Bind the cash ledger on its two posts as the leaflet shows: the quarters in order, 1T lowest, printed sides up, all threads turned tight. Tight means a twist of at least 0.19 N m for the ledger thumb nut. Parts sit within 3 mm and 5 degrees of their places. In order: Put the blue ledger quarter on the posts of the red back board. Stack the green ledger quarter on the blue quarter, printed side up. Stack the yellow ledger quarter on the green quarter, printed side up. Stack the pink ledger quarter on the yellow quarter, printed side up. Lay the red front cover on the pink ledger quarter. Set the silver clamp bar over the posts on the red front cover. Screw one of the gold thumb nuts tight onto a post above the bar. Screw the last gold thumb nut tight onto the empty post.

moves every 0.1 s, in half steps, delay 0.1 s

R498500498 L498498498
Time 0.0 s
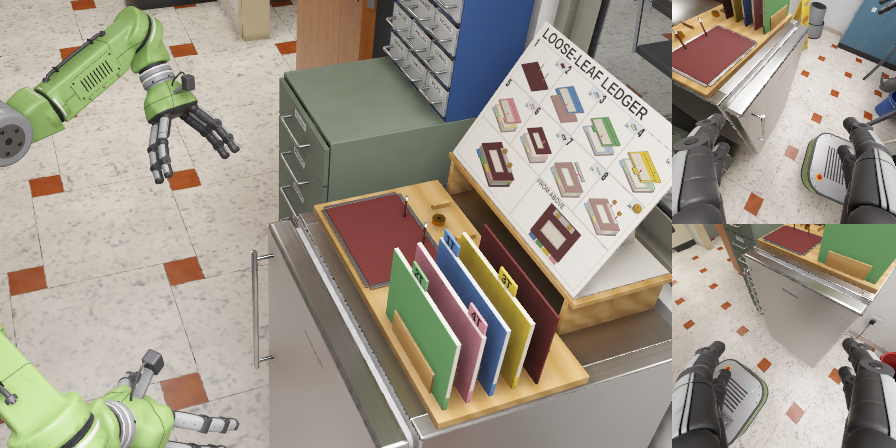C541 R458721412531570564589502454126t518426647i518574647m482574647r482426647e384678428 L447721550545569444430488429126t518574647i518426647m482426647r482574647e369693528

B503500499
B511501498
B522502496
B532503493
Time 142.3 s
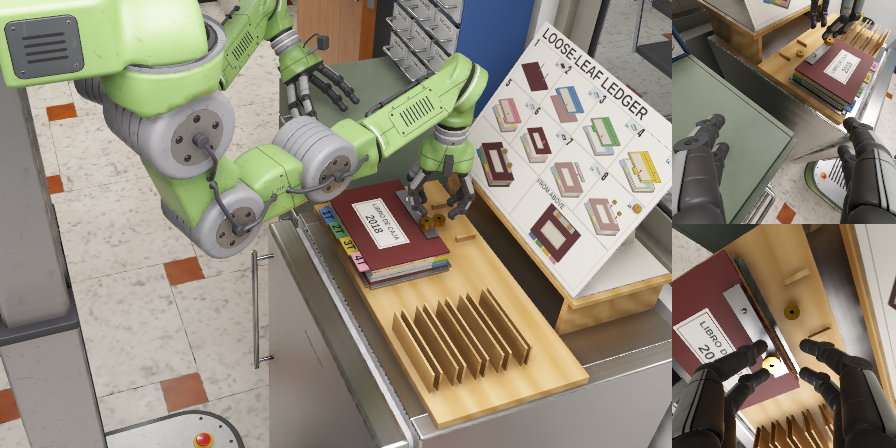C541 R557730536500600500600500501035t519475647i518525647m482526647r482475646e499670484 L507726600555569453445488417126t518574647i518426647m482426647r482574647e435701564

R520500518500420498500
R520500520502420498500
R518498520502420500500
R516500520502420500500
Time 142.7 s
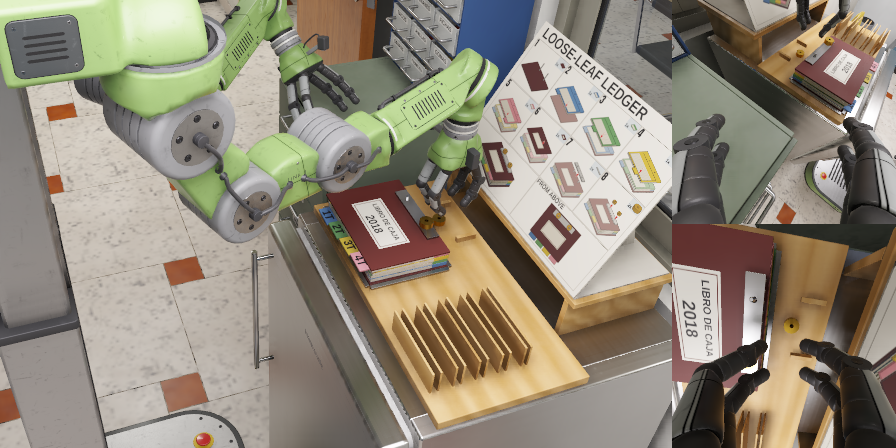C541 R562730541500600500581500558035t519475647i518525647m482526647r482475646e503669489 L507726600555569453445488417126t518574647i518426647m482426647r482574647e435701564

R514504522502422500500
R510510518500428498500
R506516514500436498500
R502524508502440498500
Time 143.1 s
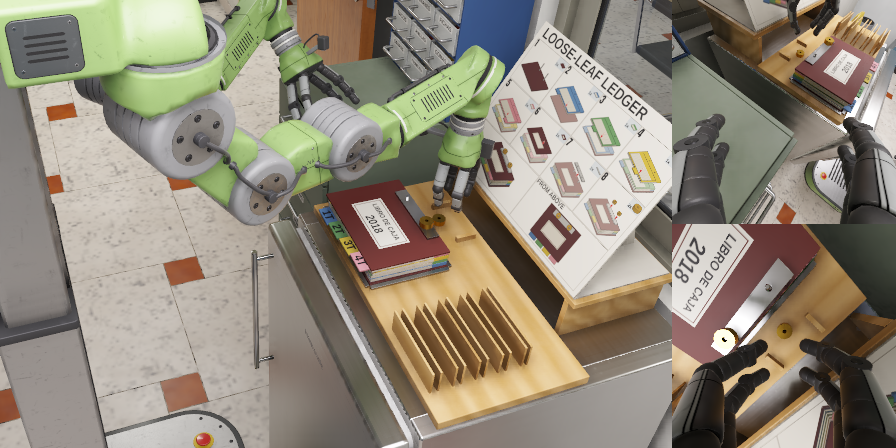C541 R565733546500600499532501595035t519475647i518525647m482526647r482475646e508668494 L507726600555569453445488417126t518574647i518426647m482426647r482574647e435701564

R500526506502446500500
R498522502500458500500
R500512502502472498500
R498506500502486498500
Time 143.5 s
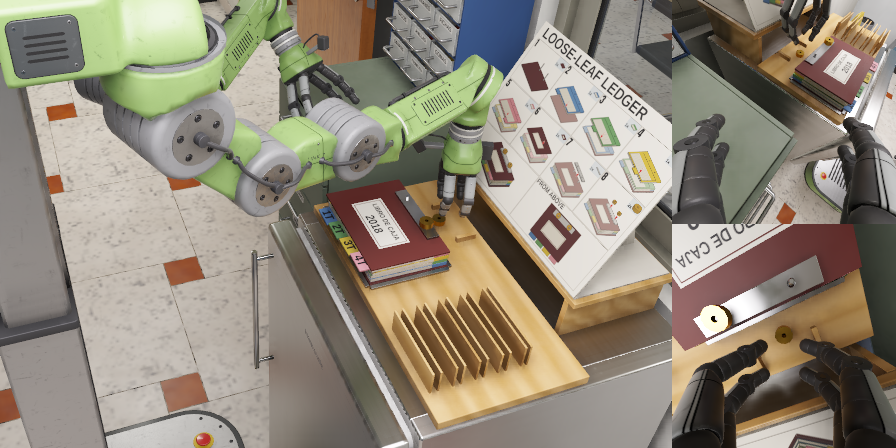C541 R565738548500600500499500600035t519475647i518525647m482526647r482475646e509669495 L507726600555569453445488417126t518574647i518426647m482426647r482574647e435701564

hold
hold
hold
R498512496
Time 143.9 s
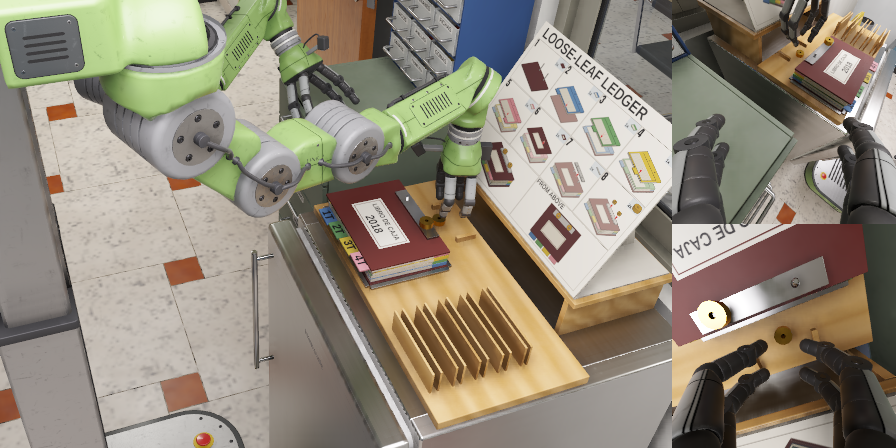C541 R565738548500600500497500600035t519475647i518525647m482526647r482475646e508670495 L507726600555569453445488417126t518574647i518426647m482426647r482574647e435701564

R498524496
R498530496
R498530498500500500500
R498526496
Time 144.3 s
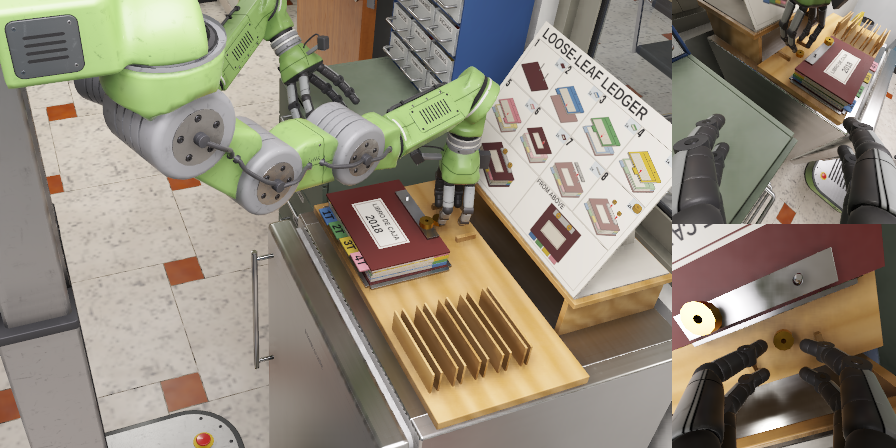C541 R565744548500600500498500600035t519475647i518525647m482526647r482475646e509671495 L507726600555569453445488417126t518574647i518426647m482426647r482574647e435701564

R498520498
hold
R496502496
Rt500503500i500497500m500497500r500502500
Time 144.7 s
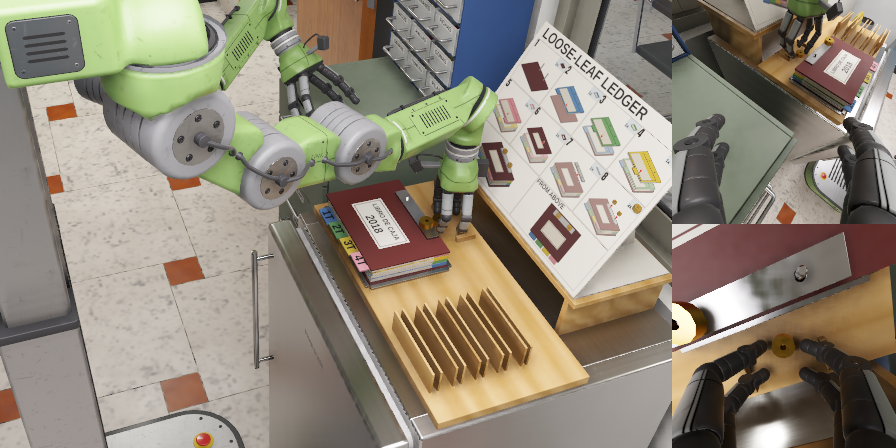C541 R565747548500600500498500600035t519475647i518525647m482525647r482475646e509671496 L507726600555569453445488417126t518574647i518426647m482426647r482574647e435701564

R498498496t500508500i500491500m500492500r500508500
Rt500506500i500494500m500494500r500505500
Rt500505499i500492498m500492498r500508499
Rt500510496i500484494m500484494r500515495
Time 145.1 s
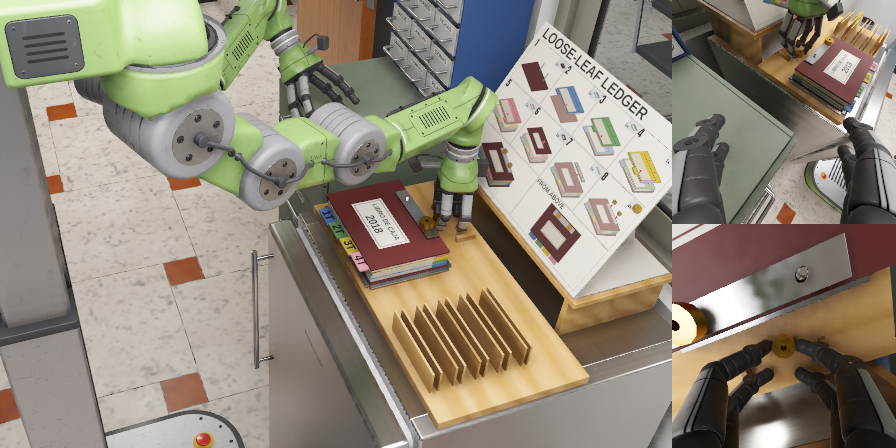C541 R565747548500600500498500600024t519480647i518520647m482520647r482480646e509671496 L507726600555569453445488417126t518574647i518426647m482426647r482574647e435701564

Rt500516493i500476489m500477490r500523490
Rt500516493
Rt500518493i500476490m500488495r500512495
hold
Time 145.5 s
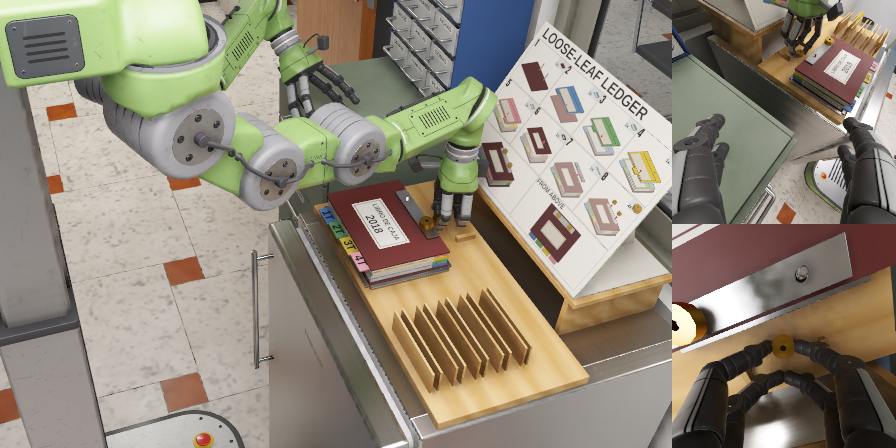C541 R565747548500600500498500600019t519482646i518518646m482505641r482494641e509671496 L507726600555569453445488417126t518574647i518426647m482426647r482574647e435701564

hold
R498482498
R498464498500496500500e500498500 Le502498502
R498446500500482500500e500494500
